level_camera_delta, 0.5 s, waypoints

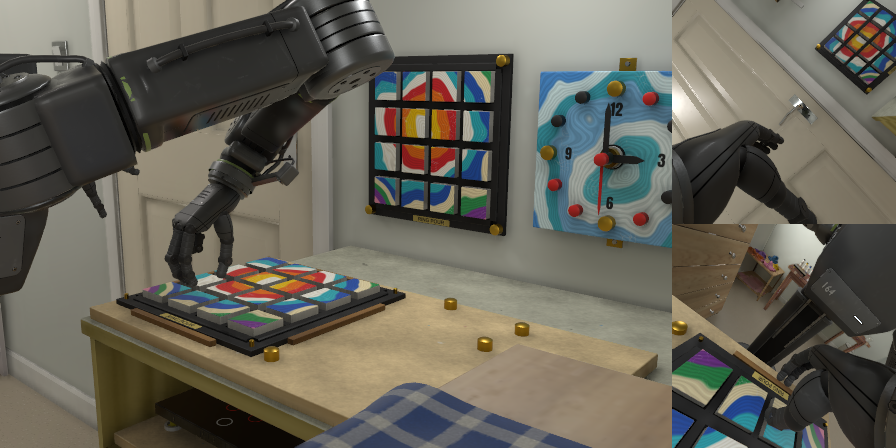R -173 259 908, 0 100 0, -76 0 -65, 34, tips 12 16 104, 20 62 105, 5 64 105, -8 34 55, -18 33 50. L -404 214 1305, 48 71 52, -48 71 -52, 81, tips 13 10 103, 18 -89 104, 3 -90 105, -11 -90 102, -24 -88 86. Base. Camera 344, 0 21 98, 100 1 0

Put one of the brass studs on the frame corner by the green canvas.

R540500445499520500493t501505500i500497500m500495500r500500500l500500499 L500500500500500500500
